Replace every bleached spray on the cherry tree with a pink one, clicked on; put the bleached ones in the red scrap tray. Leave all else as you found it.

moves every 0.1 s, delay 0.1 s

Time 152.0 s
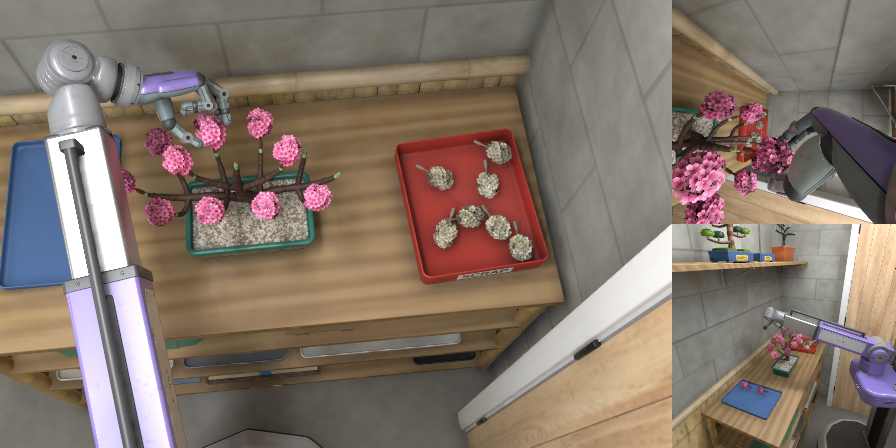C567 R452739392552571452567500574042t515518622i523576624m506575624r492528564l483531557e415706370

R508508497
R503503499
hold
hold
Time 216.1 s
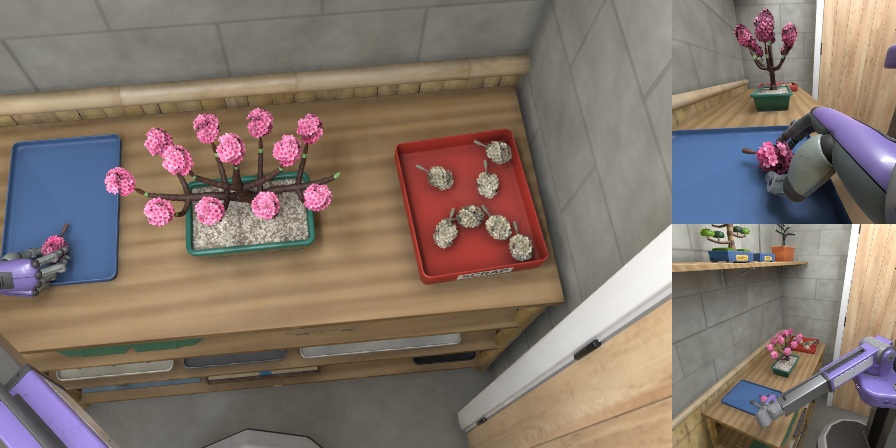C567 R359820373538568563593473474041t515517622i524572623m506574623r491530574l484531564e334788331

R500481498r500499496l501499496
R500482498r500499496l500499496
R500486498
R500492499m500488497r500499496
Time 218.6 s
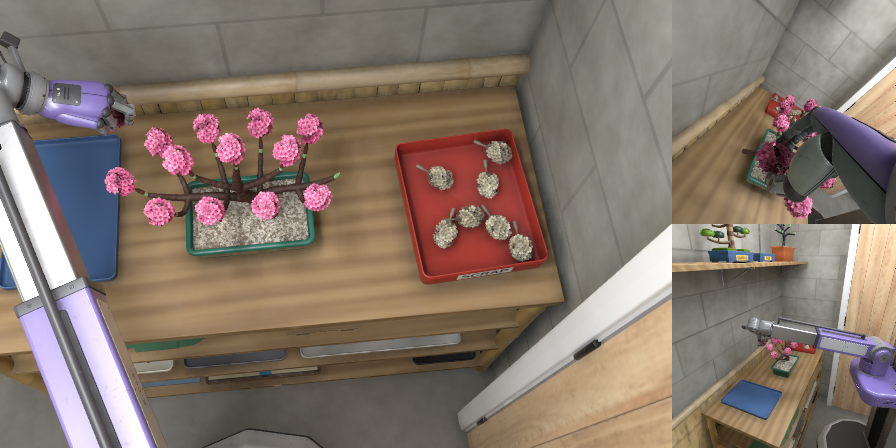C567 R412745408515598509599484506041t515517622i524571623m506574623r492528565l483531557e388706375

R564468508487491503500
R566471506486491503500
R568475504486491503500
R569480501485490504500
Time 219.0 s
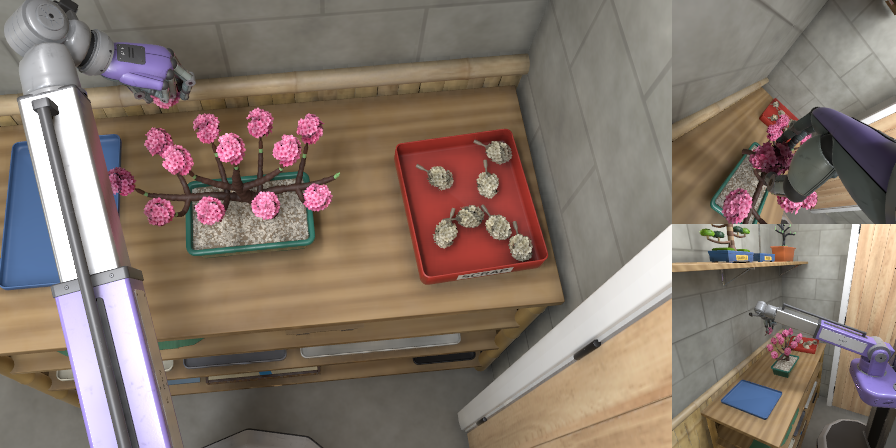C567 R438734410510599491598492520041t515516622i524571623m506574623r492528565l483531557e412693382

R571484499485489504500
R571490497484487505500
R571495495483487506500
R570502493483486507500
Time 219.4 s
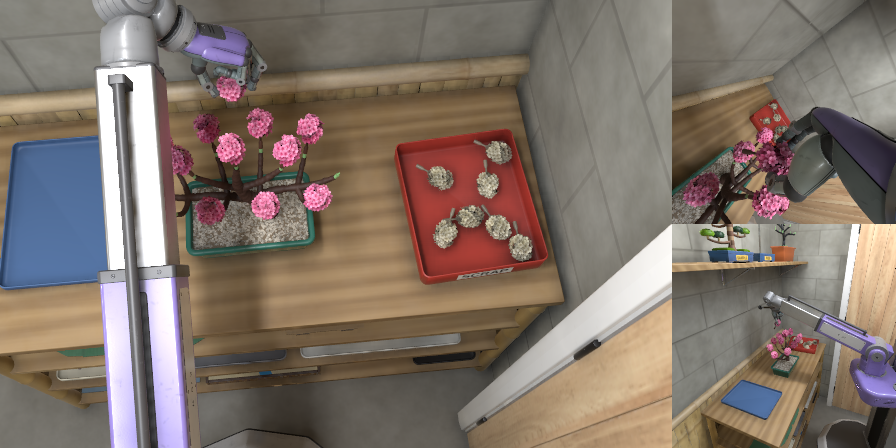C567 R466729409506595471593506537041t515516622i524571623m506574623r492528565l483531557e440687386

R570510492483485507500
R567519491484485508500
R564528490484485509500
R556537489486486509500
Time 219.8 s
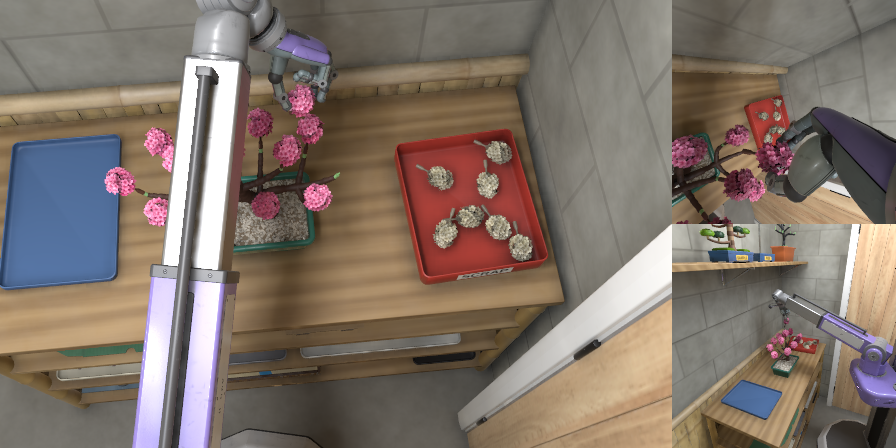C567 R490734405503588452584524549041t515517622i524571623m506574623r492528565l483531557e461689388

R546547489489488509500
R533549489493491507500t500521496r500501498
R520544490496495504500
R510534491
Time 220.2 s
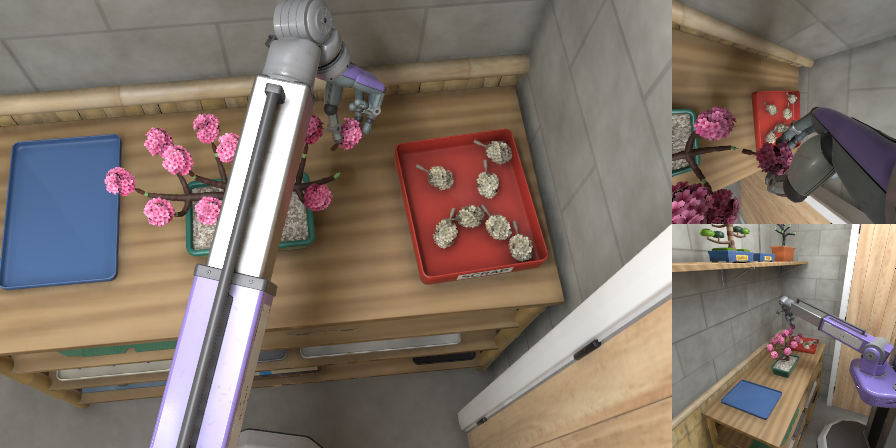C567 R508755400501580440571541557041t514516622i524571623m506574623r492528565l483531557e484706388

R504521493500499500500
R502510496
hold
R500500499
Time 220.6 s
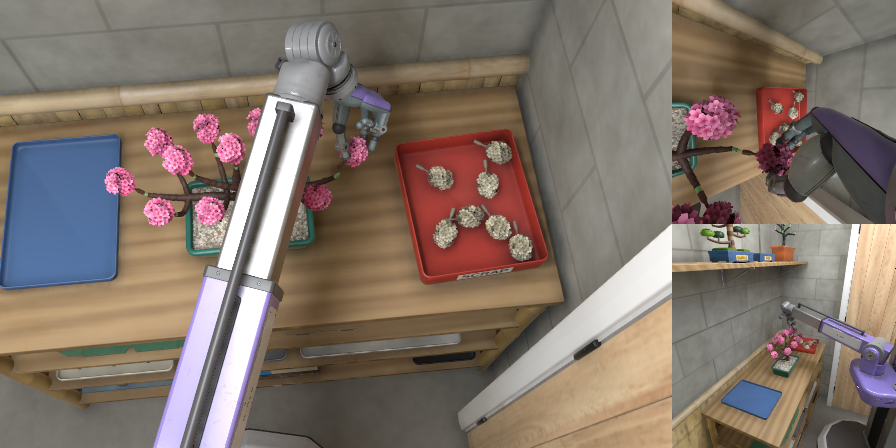C567 R509761399502580440571542557041t514516622i524571623m506573623r492528565l483531557e485712387

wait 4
Rt503522495r500501498
hold
hold
hold
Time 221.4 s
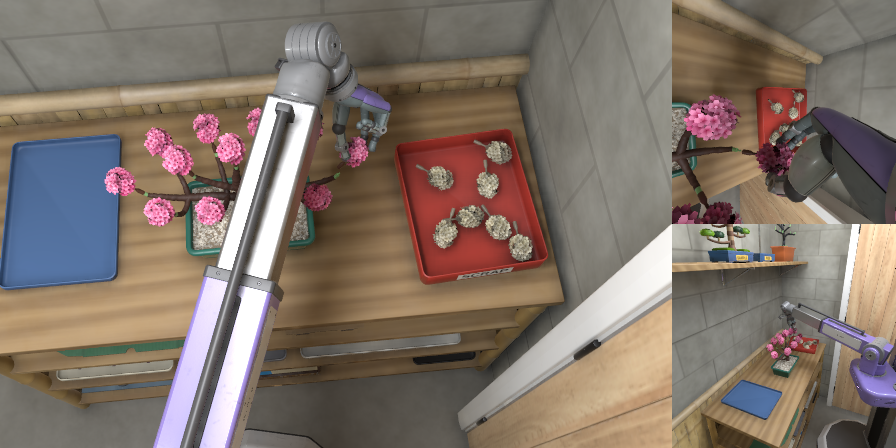C567 R509761398502580440571541557041t515516622i524571623m506573623r492529564l483531557e485712386

hold
R499499499
hold
hold
hold
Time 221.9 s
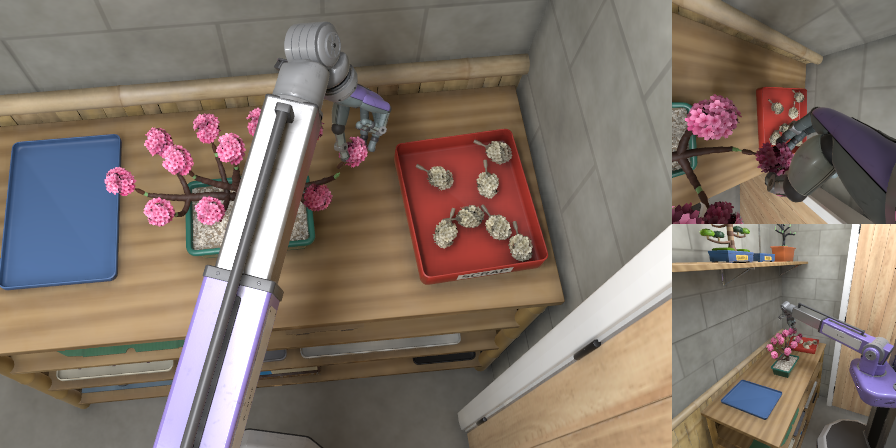C567 R509761398502580440571541557041t515516622i524571623m506573623r492529564l483531557e485712386

R500503498
R500506497
R500506497
R501504497
R501503498
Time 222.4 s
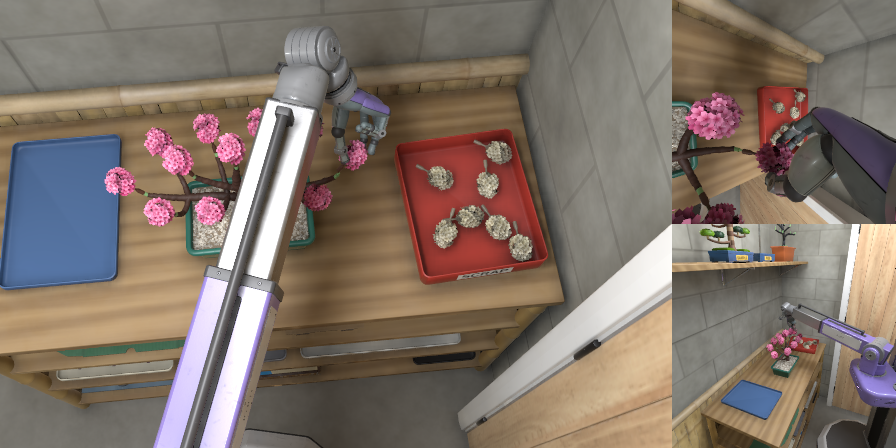C567 R509763398502580440571542557041t515516622i524571623m506573623r492529564l483531557e485714386

R501503498
R501503498
R501503498
R500502498
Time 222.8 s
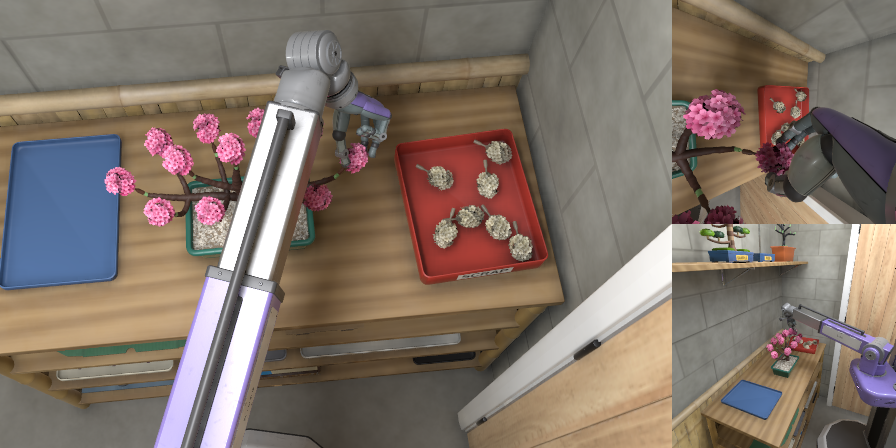C567 R509764397502580440571541557041t515516622i524571623m506573623r492529564l483531557e485715385

R499501499
R498501500
R497501500
hold
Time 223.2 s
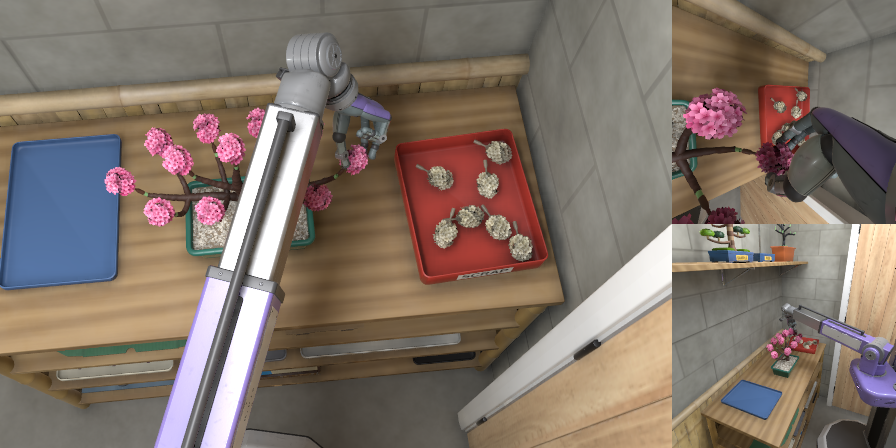C567 R509765397502580440571541557041t515516622i524571623m506573623r492529564l483531557e485716385

hold
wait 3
R499501499t502533490i498483496m500482494l501500502
R498503499t504546481i497475493m499475490
R497504499t505547479i497474492l501500501
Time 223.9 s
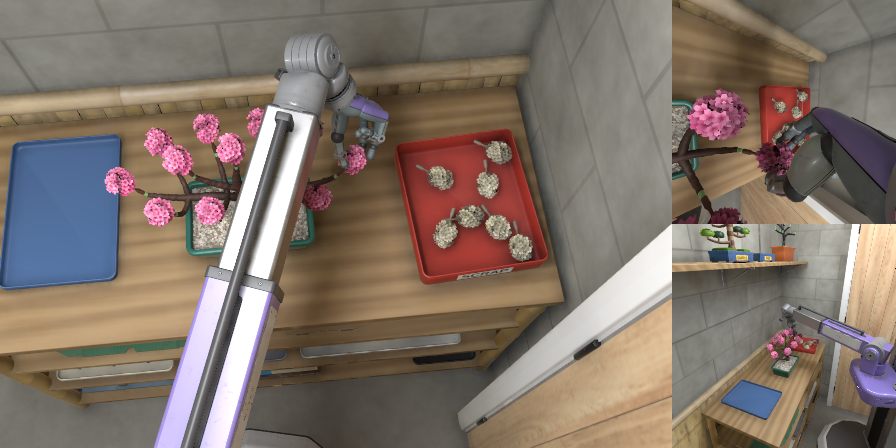C567 R508766397502580440571541557040t515516622i524571623m506573623r492529564l483531557e484716385

R496505499t506548479i497473492m499473489
R495506499t507547479
R495508499
R494510498
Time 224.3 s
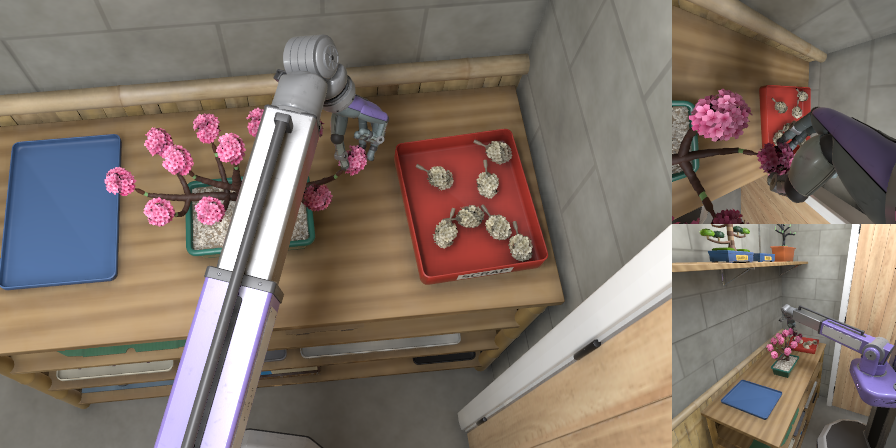C567 R508766397502580440571541557039t511518622i523571623m504573623r492529564l483531557e484717385

R493510498
R494509498
hold
R495506498
R496504498
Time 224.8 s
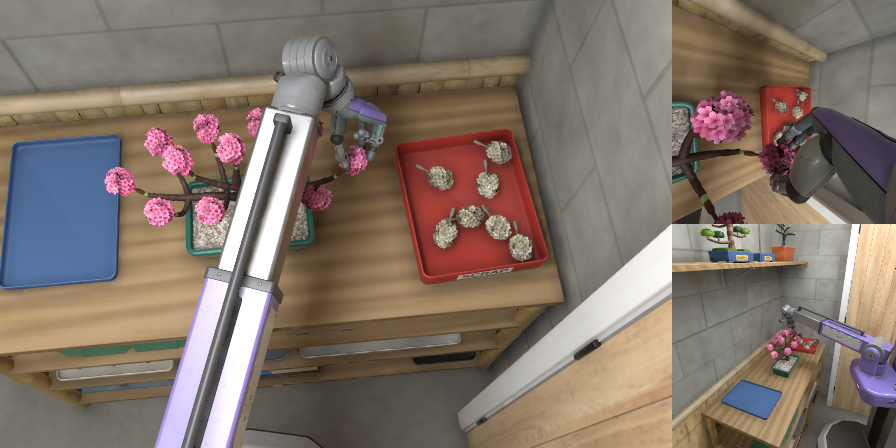C567 R508767397502580440571541557039t509518621i523571623m503573623r492529564l483531557e483718385

R497502498
R498500498
hold
R498501499
